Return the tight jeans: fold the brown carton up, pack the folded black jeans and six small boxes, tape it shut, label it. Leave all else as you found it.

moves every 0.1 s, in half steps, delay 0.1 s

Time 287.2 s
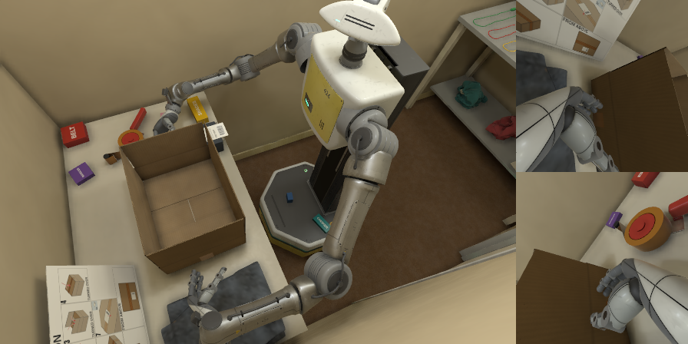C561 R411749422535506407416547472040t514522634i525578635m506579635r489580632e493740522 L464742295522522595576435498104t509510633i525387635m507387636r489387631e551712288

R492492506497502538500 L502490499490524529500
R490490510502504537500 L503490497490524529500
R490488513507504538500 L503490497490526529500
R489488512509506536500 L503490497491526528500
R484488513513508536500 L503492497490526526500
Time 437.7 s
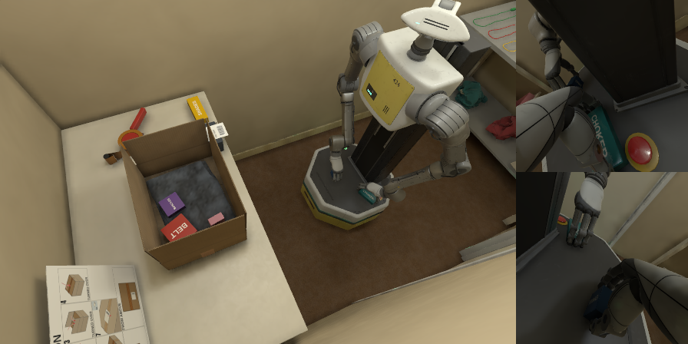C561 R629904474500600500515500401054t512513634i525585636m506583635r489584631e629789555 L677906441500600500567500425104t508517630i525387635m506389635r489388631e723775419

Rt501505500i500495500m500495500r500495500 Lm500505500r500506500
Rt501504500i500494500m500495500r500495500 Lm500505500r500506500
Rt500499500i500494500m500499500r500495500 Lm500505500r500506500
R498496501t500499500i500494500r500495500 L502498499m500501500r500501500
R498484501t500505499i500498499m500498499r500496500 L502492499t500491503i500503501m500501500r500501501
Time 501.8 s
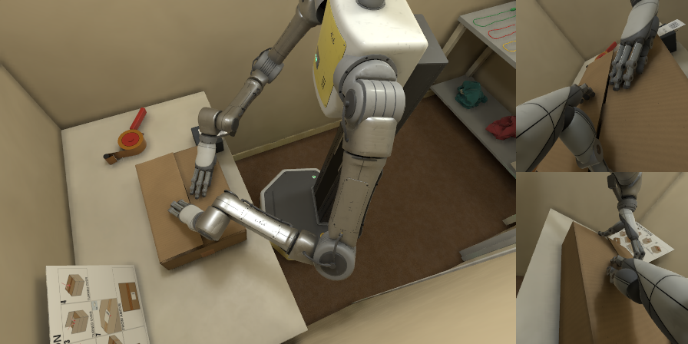C561 R457758389497599487478486403037t531607597i529655604m505666609r481656606e514709490 L450752340499600501581502442104t506539614i525359613m507356612r488357608e553695298

Rt498494507
Rt499495507 L502504499i499503502
Rm499497504 L498502507m500503502
Rt499498504 L497498515
L495502522i499501501
Rt500498503 L495508522
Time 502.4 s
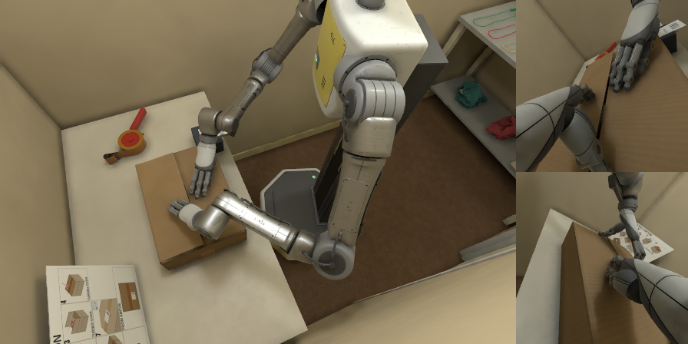C561 R457758389497599487478486403037t531606598i529655604m505666610r481656606e514709490 L449752341499600501581502442104t506539614i524361614m506359613r488357608e552695298

Rt500499501m499497503 L496510514i501499499m501500500
Rt500499501 Li501499499
Li502498499
Rt500500501m499496505 Lm501500500
R502498506 Li501498499m501500500
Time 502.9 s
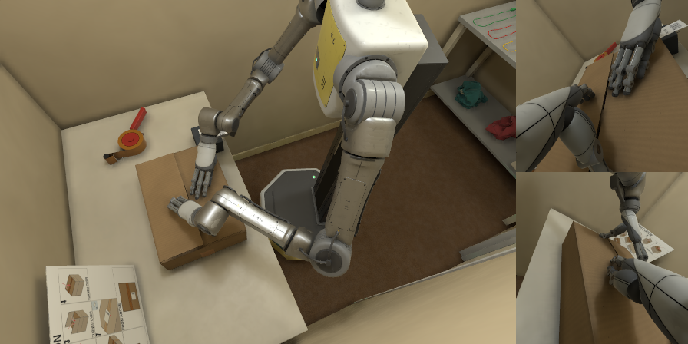C561 R457758389497599487478486403037t531607597i529655604m504667609r481656606e514709490 L448752343499600501581501442104t506540614i524359613m506358612r488357608e551696300

R490470526502502499500m500495505
R475438549502504499500t499497503m500496504
R460420556503512497500t499498503m501500500 Lm500500501
R448418550505522496500m500503497
R440418544505528496500t500499502
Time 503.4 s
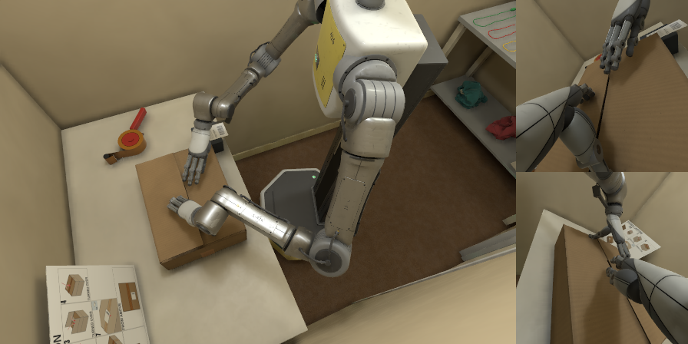C561 R450746399497599489472488405037t531605600i529655604m505664612r481656606e511707496 L448752343499600501581501442104t506540614i525358612m507358612r488357608e551696300

R439420539505530496500 Lm500500501
R440420541504530499500m500501499
R439420542504530499500
R439420542503530497500
R438420540505528496500
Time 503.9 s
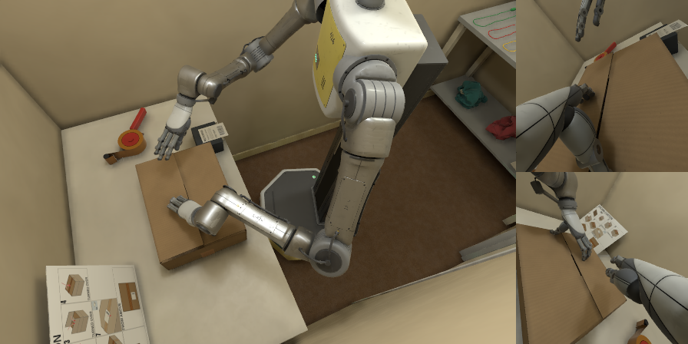C561 R433725409497600493446493416039t530605601i529655604m504666610r481656606e503702498 L448752343499600501581501442104t506540614i525357612m507357612r488357608e551696300

R439420539506528498500 Li500500499
R440422541504530499500
R440422541504530499500 Lm500501502
R439420542506530498500 Lt500500501i500500501
R439420542506530498500 Li500500501
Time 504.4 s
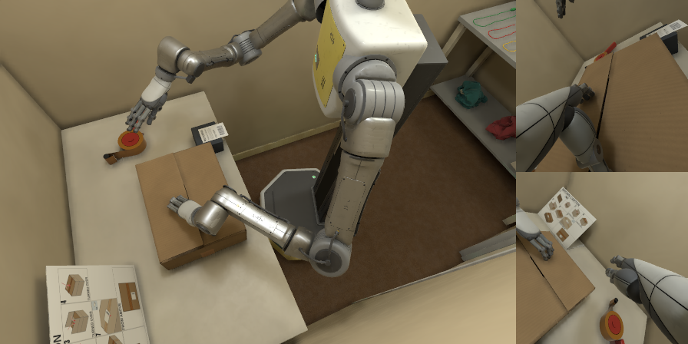C561 R417704420499600497425497434039t530605601i529655604m504666610r481656606e492693496 L448752343499600501581501442104t506540614i525357611m507357612r488357608e551696300

R443428538503526497500
R465454523502516499500 Lm500502501
hold
R501498504
R503500503501500502500
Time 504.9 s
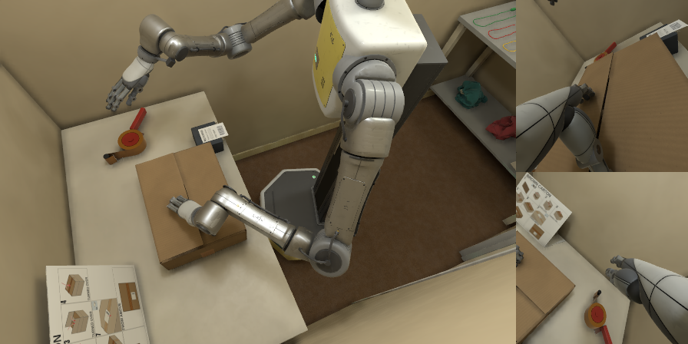C561 R407692426500600499416500446039t530605601i529655604m504666610r481656606e482684494 L448752343499600501581501442104t506539615i525357612m507357612r488357608e551696300

Lt500500499
hold
Ri500499501
Rt499497502i500483514m500490509r500499502
Rt498489507i497428522m500442527r501471521 Lm500502502
Rt495478510i494396488m501392504r505413518
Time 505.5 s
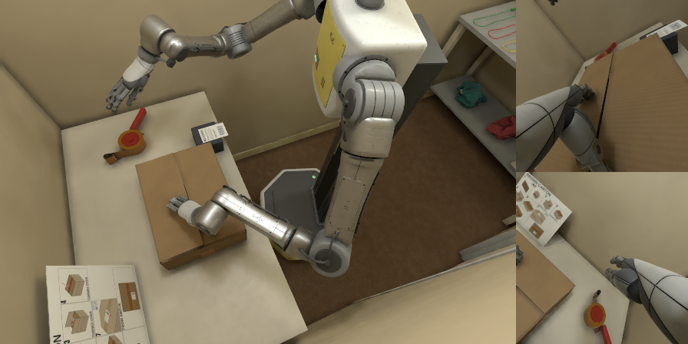C561 R407692427500600500416500446036t530604601i529651608m504664612r481656606e483684494 L448752343499600501581501442104t506540614i525357612m507357612r488357608e551696300

Rt495472507i494415452m501395456r508389474
R501498502t497481503i496450446m501438438r506421435 Lm500503502
Rt498490503i497461448m501485454 Lt500499500
Rt499495505i497473456
Rt499496506i497476459r500501494
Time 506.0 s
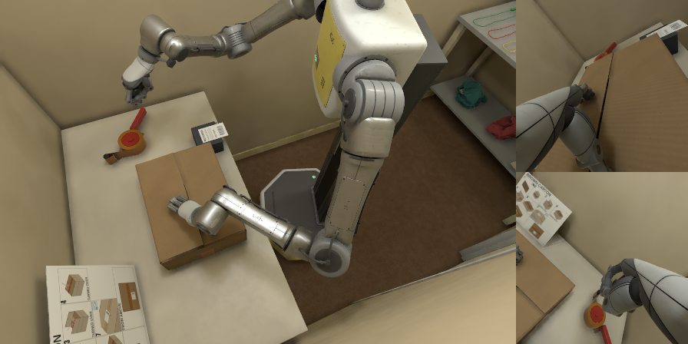C561 R407692427500600500416500446000t526577601i525570614m506543577r489540569e482684494 L448752343499600501581501442104t506540614i525357612m507357612r488357608e551696300

Rt501506505i497476475m499498505r500498506
Rt498497515i498491502m499501510r499500509
Rt495481523i498492502m499502510r498500510
Rt493471524i498491502m500503511r498501510
Ri499493502m500504511r499502510
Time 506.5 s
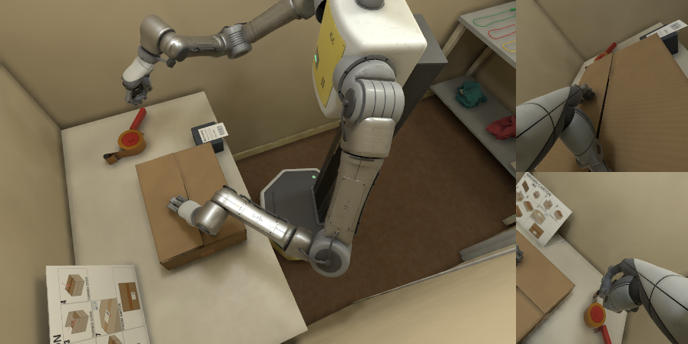C561 R407692427500600500416500446000t525576604i524571619m505544580r488540573e482684494 L448752343499600501581501442104t506540614i525357612m507357612r488357608e551696300

Rt493470521i500497503m500504511r500503510
Rt493470519i500500503m500506511r500504511
Rt495475514i500501503m500506510r500505510
Rt497484505i500502503m500507510r500506510
Rt497485503i500504503m500508510r501507510
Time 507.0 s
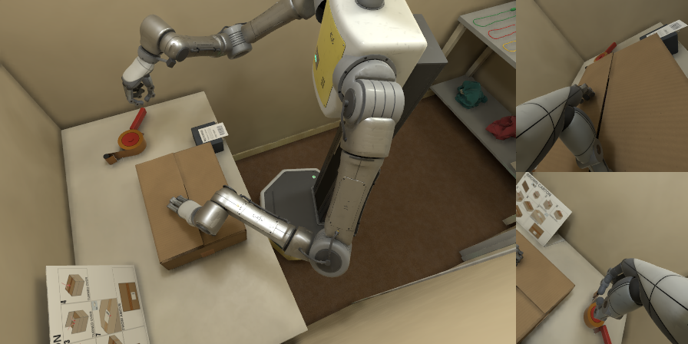C561 R407692426500600500416500446000t518543625i524568626m505551598r487544589e482684494 L448752344499600501581501442104t506540614i525357612m507357612r488357608e551696300

Rt497485503i500504503m500509510r501508510
Rt497485502i501504503m500510509r500509510
Rt498486501i501504503m501509508r499510509 Lt500499501m499504502
Rt498490501i501505503m501506507r500510508
Rt500498501i500505502m501504506r500508507
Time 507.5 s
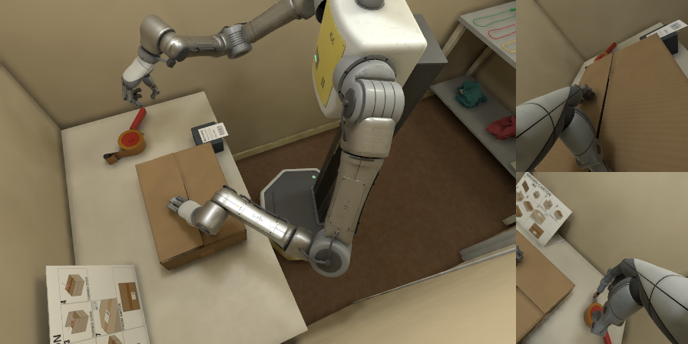C561 R407692427500600500416500446031t514523629i525575632m505565613r488557605e482684494 L448752344499600501581501442104t506540614i525357612m507357612r488357608e551696300

Rt501505502i500505502m500503505r501505506
R503498503t500503503i500504502m500503505r501504505
Rt500499503m500503505r500503505
Rt499497502m500503505r500503505 Lm500503502
Rm500503505r500503504
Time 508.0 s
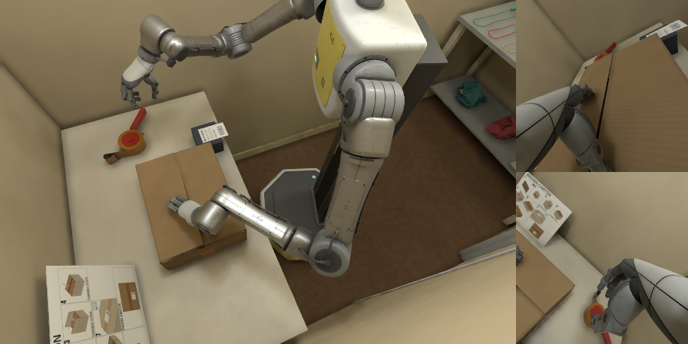C561 R407692427500600500416500446041t514519633i525583636m506572624r488568617e483684494 L448752344499600501581501441104t506540614i525357612m506357612r488357608e551696300

Rm500504504r500504504
Rm500500504r500496503
Rm500504504r500503504
Rm500505504r500505504
Rm500506504r500508504 Lm500504502
Rm500505504r500506504
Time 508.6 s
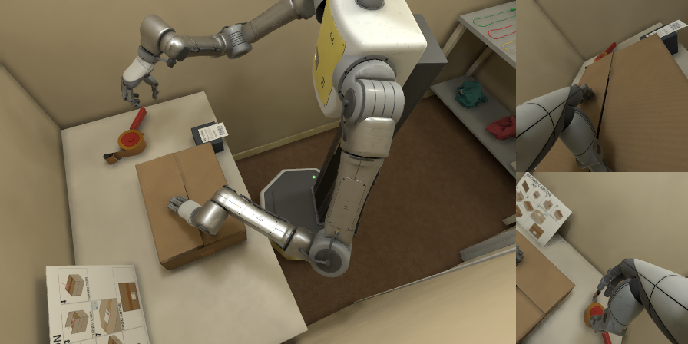C561 R407692427500600500416500446045t513519634i525583636m506577631r488571624e483684494 L448752344499600501581501442104t506540614i525357612m506357612r488357608e551696300

Rm500504503r500505503
Rr501505503
Rr501505503
Rr500504503
Rr500503502
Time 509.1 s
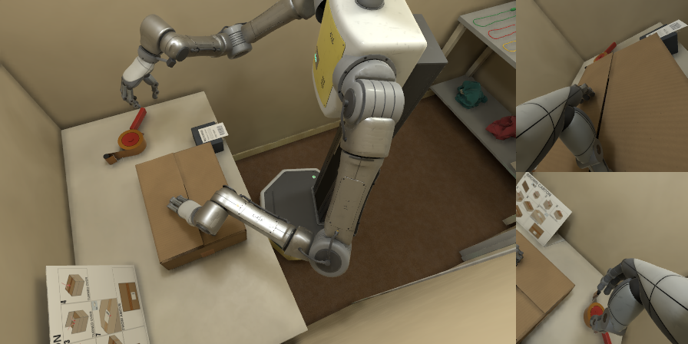C561 R407692427500600500416500446048t513519634i525583636m506583635r489581629e483684494 L448752344499600501581501442104t506540614i525357612m506357612r488357608e551696300

Lm501504503
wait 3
L501504504 B500500501
L499504508 B500500502
L496506511499502498500 B500500504
L496506514 B501501505
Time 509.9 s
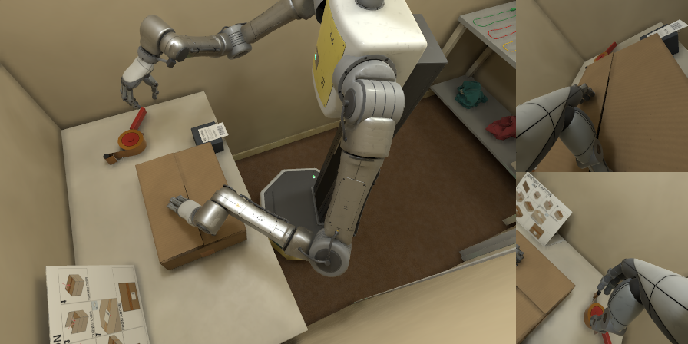C561 R407692426500600500416500446048t513519634i525583636m506583635r489584631e482684494 L448752344499600501581501442104t506540614i525357612m506358612r488357608e551696300

L495506517500504500500 B501501507
L494506518m500503502 B500501508
L492504519499504498500 B500501509
L492504522499506498500m500502502 B501501511
L490506526 B501501512
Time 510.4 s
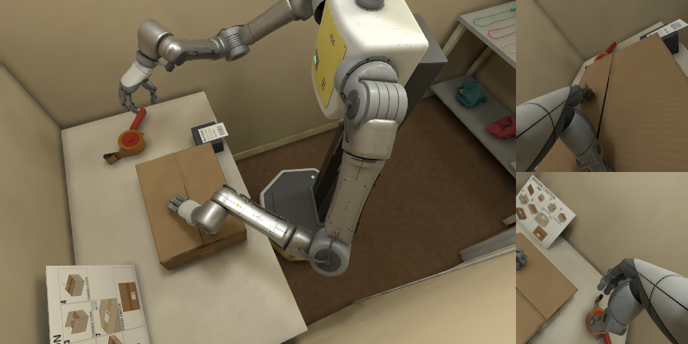C561 R407692420500600500417500444048t513519634i525583636m506583635r489584631e480684491 L448752344499600500581501442104t506540614i525357612m506358613r488357608e551697301

L489506527502506499500 B501501513
L488506530502506499500m500502501 B501501515
L488504533500506500500t500498501 B501501516
L487504534499508498500 B501501517
L485506535499508498500m501502501 B501502517
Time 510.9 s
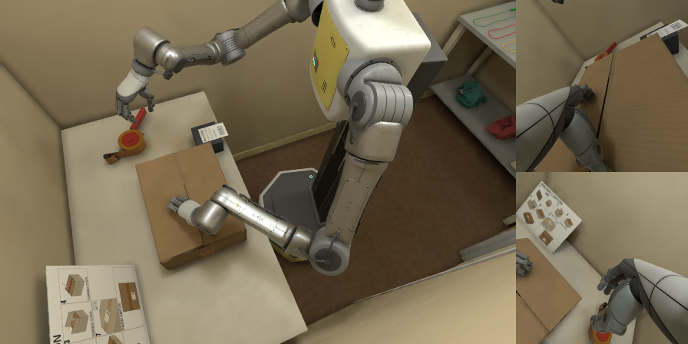C561 R406692411500600500421500439048t513519634i525583636m506583635r489584631e476684485 L448752344499600501581501442104t506539615i525357612m506358612r488357608e552698302

L485506538500508500500t500499501 B501502518
L484504541500508500500 B501502520
L483504542500508500500 B502502521
L483506542500508500500 B502502521
L481506544499508498500t500499501m500502502 B501502522
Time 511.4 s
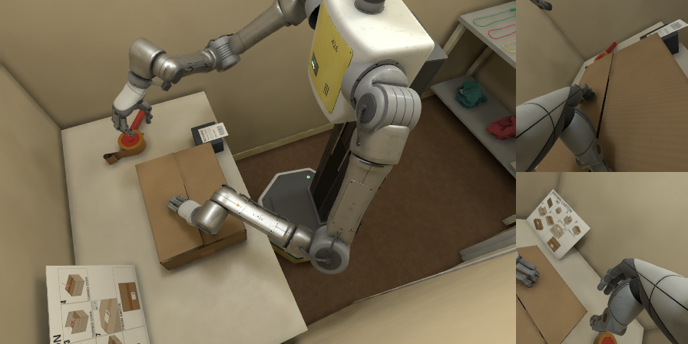C561 R407692397500600500425500434048t513519634i525583636m506583635r489584631e472684477 L448752344499600500581501442104t506539614i525357612m507357612r488357608e552700303

L481506546499510498500 B501502523
L481504546502510499500 B502502523
L481504546502510499500 B502502524
L479506548500510500500 B501502524
L479506548500510500500 B501502524
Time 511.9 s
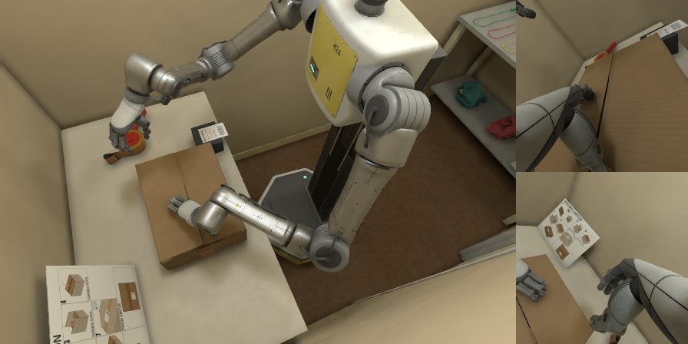C561 R409692381500600500431500427048t513519634i525583636m506583635r489584631e467684466 L448752343500600501581501442104t506539615i525357612m507357612r488357608e552701304

L481504549500510500500 B502502525
L481504549500510500500m499503502 B502502525
L478506549499510498500 B501502525
L479506548499510498500 B501502525
L481506549500510500500 B502502526
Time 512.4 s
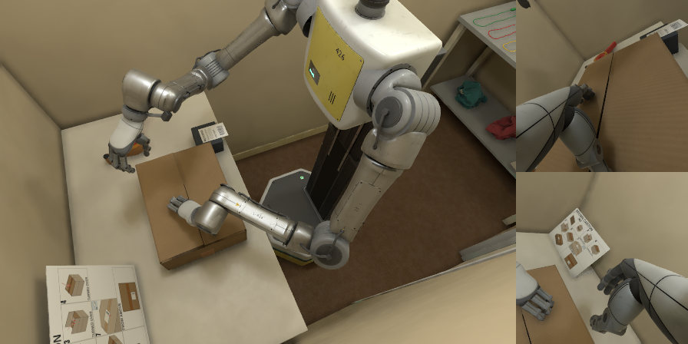C561 R413692365500600500438500421048t513519634i525583636m506583635r489584631e462684454 L448752343500600500581500442104t506539615i525357612m507357612r488357608e553701306

L481506549500510500500 B502502526
L479506548500510500500 B502502525
L479504548500510500500m499504502 B502503524
L481504546500508500500 B501503524
L480506545500508500500 B501502524
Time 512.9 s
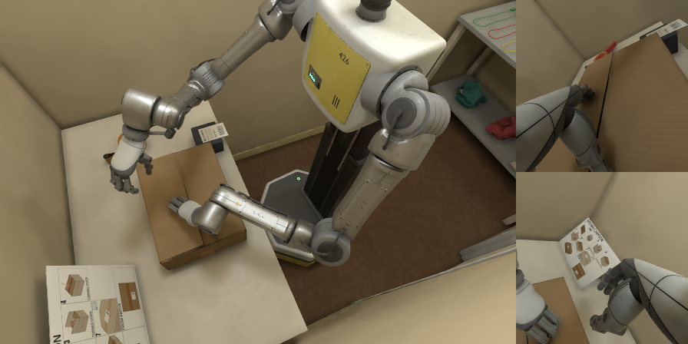C561 R418692348500600500446500416048t513519634i525583636m506583635r489584631e459684442 L449752343499600500581501442104t506539615i525357612m506357612r488357608e554701308

L481506544500510500500 B502502524
L483506545502510499500 B502502523
L482506541502508499500t500499500 B501502522
L483506539500508500500 B501502522
L485504538499508498500t500499500 B501502521
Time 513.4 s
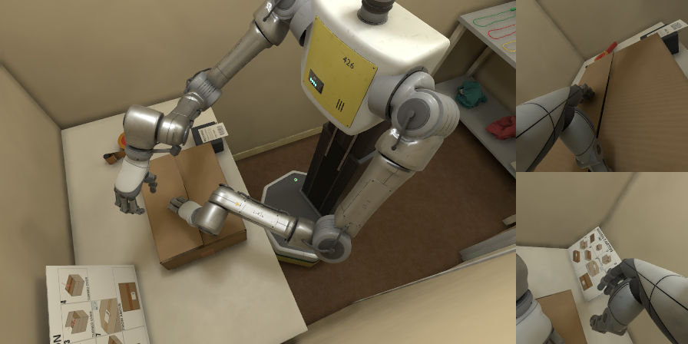C561 R425692333500600500453500412048t513519634i525583636m506583635r489584631e457684430 L449752343499600501582501442104t506539615i525357612m506357612r488357608e554700310

L485504538499508498500t500501500 B501501520
L485506535500508500500t500501499 B502501519
L487506534500506500500t500502499m500504503 B502502518
L487506531500506500500 B501502517
L489506527500506500500 B501501516
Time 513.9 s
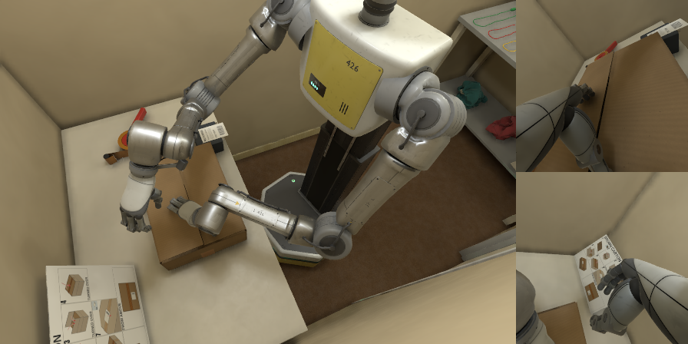C561 R431692321500600500460500408048t513519634i525583636m506583635r489584631e456684420 L449752343499600500582501443104t506539614i525357612m507357612r488357608e555699312

L490504526500506500500 B501501515
L490506526499506498500 B501501514
L490506523499506498500 B501501513
L492504519 B501501511
L494504515502504499500 B500501510
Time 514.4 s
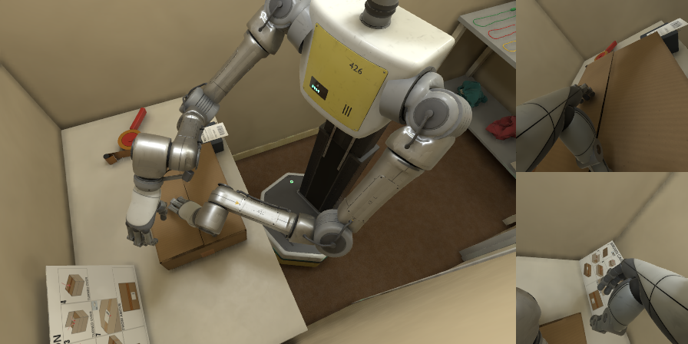C561 R436692313500600500465500406048t513519634i525583636m506583635r489584631e456684413 L449752342499600500582501443104t506539615i525357612m507357612r488357608e555698314

L496506514t500501499m499504502 B500501509
L497506513500502500500 B500501507
L499506508500502500500 B501501506
L499506506 B501500505
L501506504499502498500 B500500503
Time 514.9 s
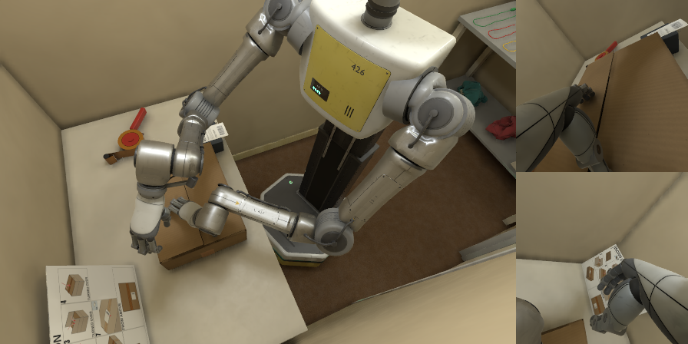C561 R439692309500600500467500405048t513519634i525583636m506583635r489584631e456684409 L449752342499600501582501443104t506539614i525357612m506357612r488357608e555698315

hold
L503504500
hold
hold
L503498500500500500500
R503498500e470476514 Lm501503502
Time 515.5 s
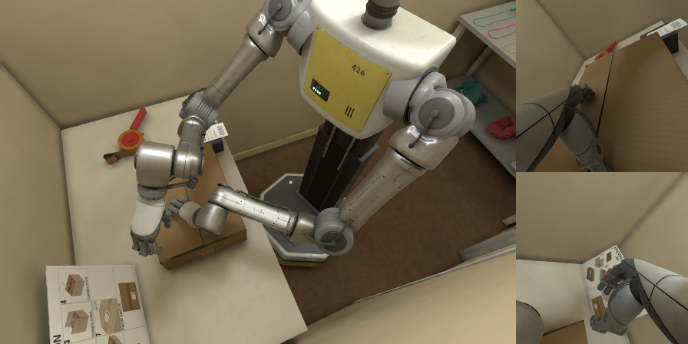C561 R439692308500600500468500405048t513519634i525583636m506583635r489584631e456684408 L449752342500600500582500443104t506540614i525357612m506358612r488357608e555698315

Re437444533
Re423422539
Re427412536 Lm501502502
Re433406531
Re441400522
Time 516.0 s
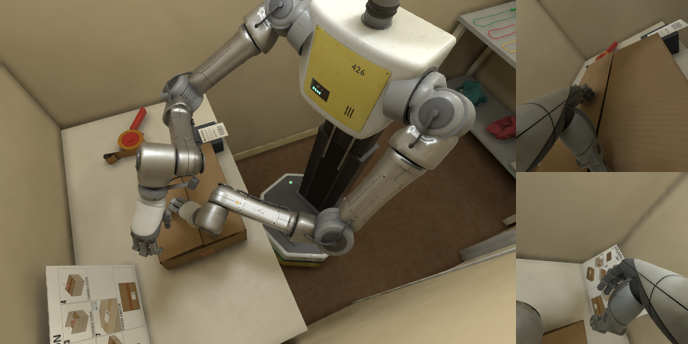C561 R440692308499600500468500405048t513519634i525583636m506583635r489584631e442670415 L449752342499600500582501443104t506540614i525357612m506358613r488357608e556698315

Re450396518 Lm502502501
Re459394510
Re467394504
Re476396496 Lm502501501
R503496500e484396490 L503504500
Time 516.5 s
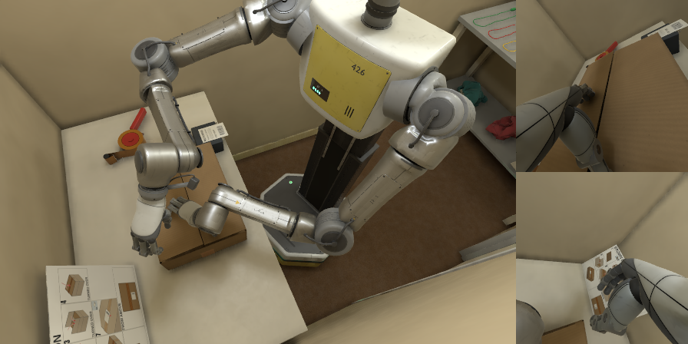C561 R439692308499600500468500405048t513519634i525583636m506583635r489584631e430643420 L449752342499600500582501443104t506540614i525357612m506358612r488357608e556698315

Re492396484
Re498400478
R501496502e503420482
Re504458486 Lm501501501
hold
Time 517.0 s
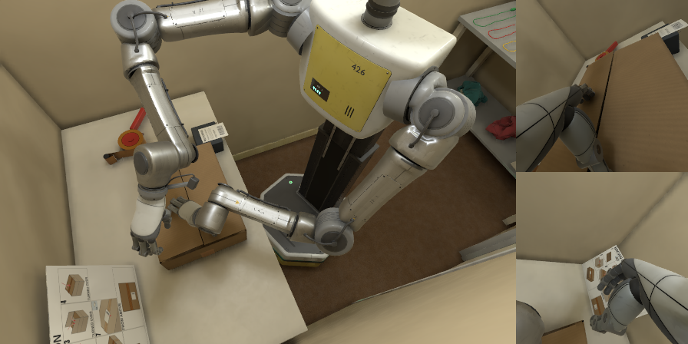C561 R439692308499600500468499405048t513519634i525583636m506583635r489584631e428617416 L449752342499600500582501443104t506540614i525357612m507358612r488357608e555698315

Lm501501501
Lt500500499
R501500502 Lt500500499
R488506530500508500500 Lt500499500
R471516570500518500500 Lt500499500
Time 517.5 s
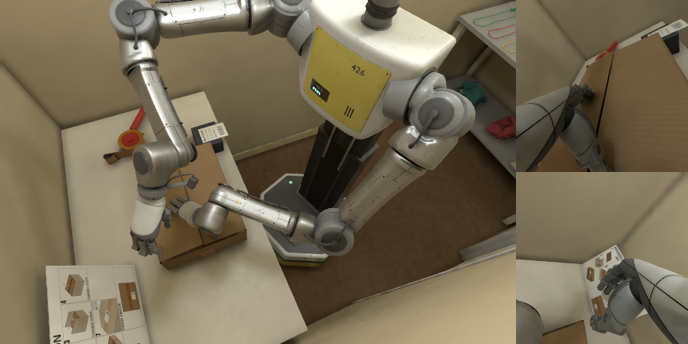C561 R439692308500600500468500405048t513519634i525583636m506583635r489584631e428615416 L449751342499600500582501443104t506540614i525357612m507358612r488357608e555698315

R459524595500524500500 Lt500500499
R454526602500526500500e489514581 Lt500500499m500501501
R455526601500528500500
R459526598500528500500
R457526597503526500500
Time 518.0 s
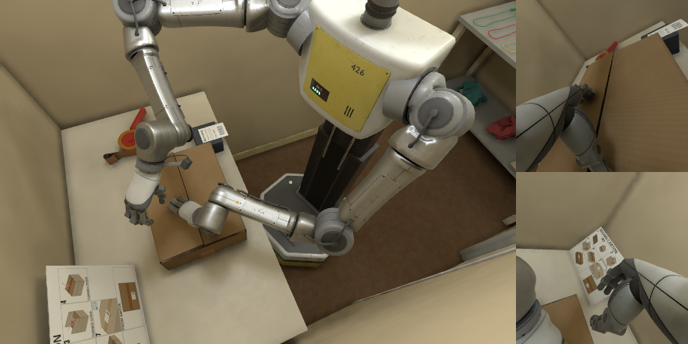C561 R429698331500600499448499414048t513519634i525583636m506583635r489584631e424620437 L449752342499600500582501443104t506539614i525357612m507357612r488357608e556698315

R457526597503526500500e505506573
R457526597502526499500e507506572
R457526597500526500500e508506571
R456526598500526500500e513502570
R456524598500526500500e513500567
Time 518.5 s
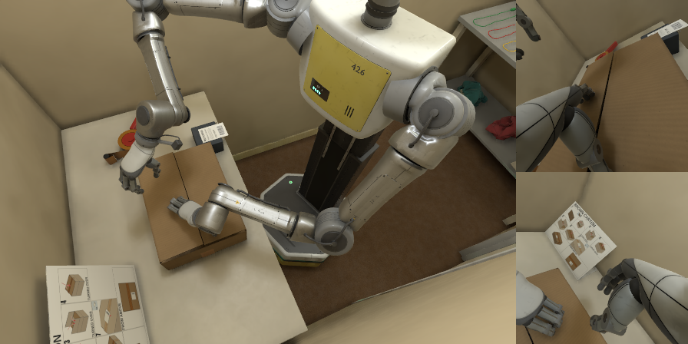C561 R417705357500600499429499430048t513519634i525583636m506583635r489584631e426622459 L449752342499600500582501443104t506539614i525357612m507357612r488357608e555698314

R459524598502526499500e518498563
R459526598503528500500e520500556
R456524598501528502500e517496556
R457526597500526500500
R457526597500526500500
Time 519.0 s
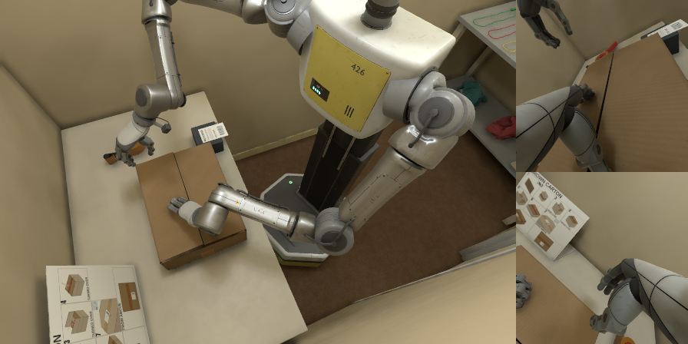C561 R404712384500600500414500450048t513519634i525583636m506583635r489584631e431621477 L449752342499600500582501443104t506539614i525357612m507357612r488357608e555698315

R457524597501526502500
R456524598501526502500
R457524599500528500500e518492532
R459524598500528500500
R457524597501526502500
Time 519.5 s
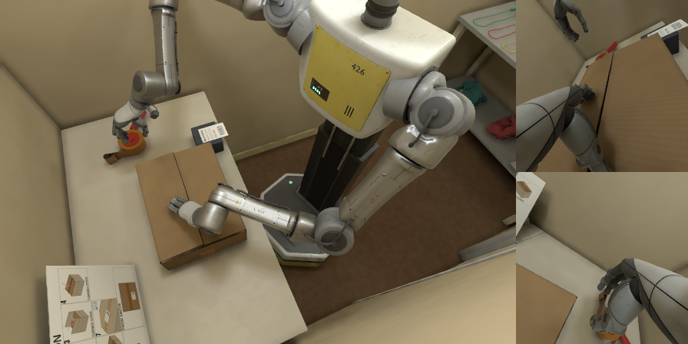C561 R392719410500600499404500472048t513519634i525583636m506583635r489584631e437620489 L449751342499600500582501443104t506539614i525357612m507357612r488357608e555697315

R457524597501526502500 Lm499500500
R456524598500526500500
R457524597500526500500
R457522597501526502500e505500506
R459524598501528502500e503502503 Lm500501501
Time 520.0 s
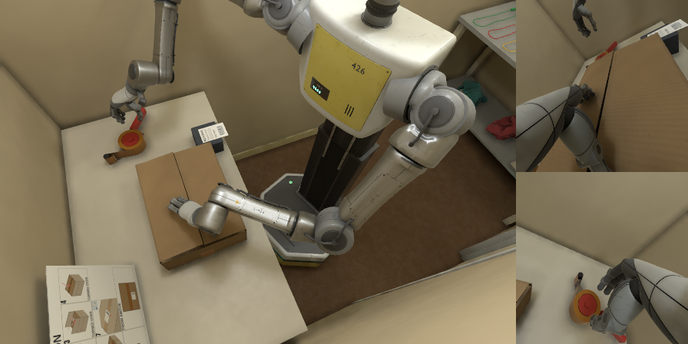C561 R380726436500600499400500496048t513519634i525583636m506583635r489584631e442619496 L449752343499600500582501443104t506539614i525357612m506357612r488357608e555697315

R457524597501528502500e502512506 Lt500501500i500501500
R460540587500524500500e499530498 Le494494505
R462560574500520500500 Lm500501501
R469582548501512502500
R476596522
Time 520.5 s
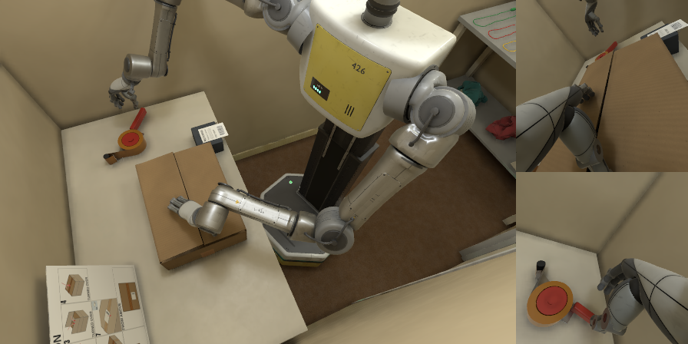C561 R368737461501600499402501519048t513519634i525583636m506583635r489584631e442624497 L449752343499600500582501443104t506539614i525358611m506357612r488357608e555697315

R484606505
R486606501e495602455
R493576501501500502500
R500532497 Li501500501
Lt500500499
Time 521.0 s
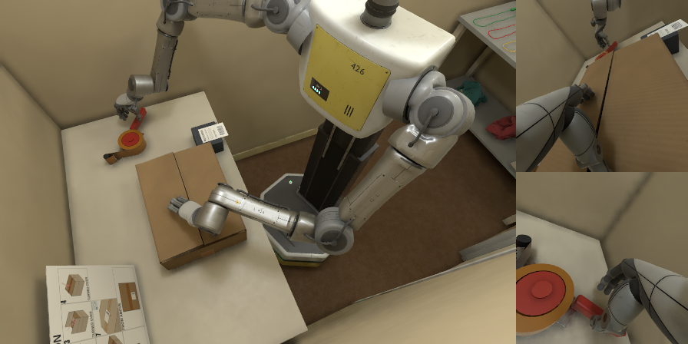C561 R363763464501600500402501521048t513519634i525583636m506583635r489584631e440646488 L449752343499600500582501443104t506539615i525358611m506357612r488357608e556698315

Lt500500499m500501502
Lt500501500
Lt500501500
Lt500501500i500501500m501502501
R505498496 Lt500500499
R503498495 Lt500500499
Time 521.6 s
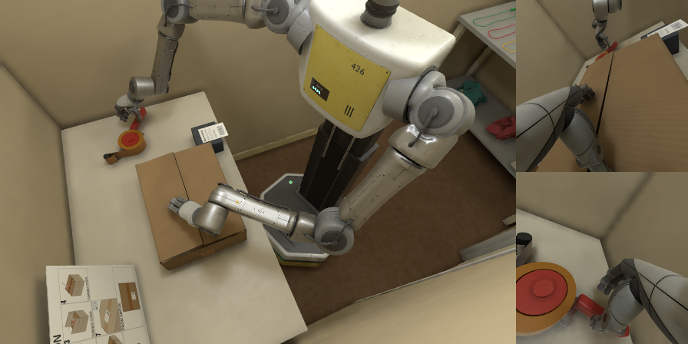C561 R363763464500600500402500521048t513519634i525583636m506583635r489584631e440647488 L449751342499600500582501443104t506539615i525358612m506357613r488357608e556698315

Lt500500501
Lt500500501
Lt500500501
Lt500500499i499500500
R504508499 Lt500500499
R504524499 Lm500502501
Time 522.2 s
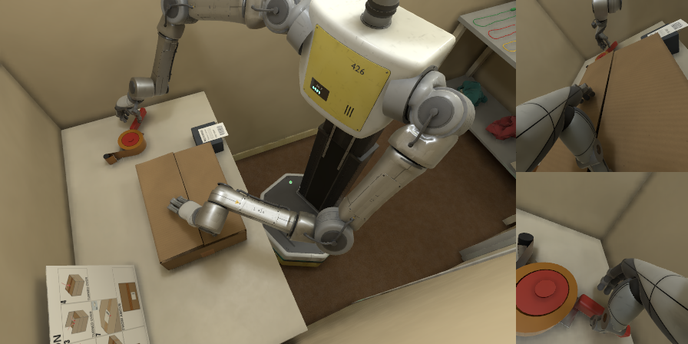C561 R363763463500600500402500521048t513519634i525583636m506583635r489584631e440647488 L449752342499600500582501443104t506539615i525358612m507357612r488357608e555698315

R506536501
R506538501
R504536499
R504534499 Li501500500
R504524499
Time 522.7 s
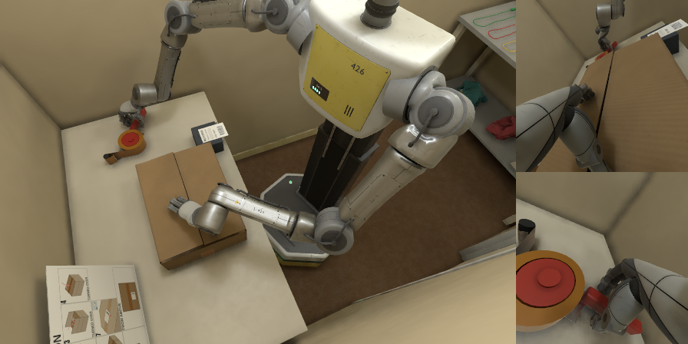C561 R363772463501600500402501521048t513519634i525583636m506583635r489584631e441656485 L449752343499600500582501443104t506540614i524358612m506357612r488357608e555698315

hold
hold
Ri500501500m501500500
Rt500501500m501501500r500497500 Li500500501m501502502
Rt503517501m500501500r500490501
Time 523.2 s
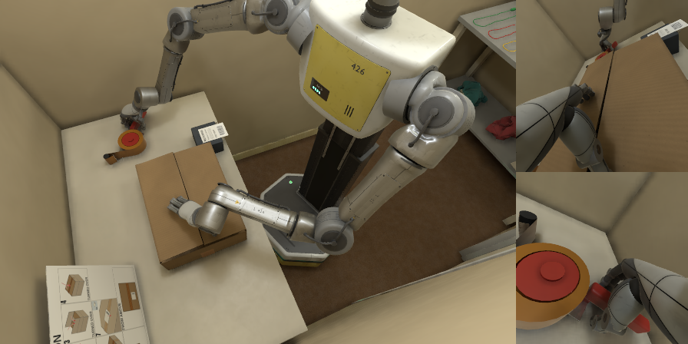C561 R364776463500600500402500521047t513519634i525583635m507583635r489584631e442660484 L449752343499600500582501443104t506540614i525358611m506357612r488357608e555697315

Rt503520501i500490500m500489500r499492502
Rt503519500i501491501m500490501r499491502
Rt504524496r500490500
Rt505528492m500498501r500488499 Li500501500
Rt506528490m500499501r501487498 Lm500503502
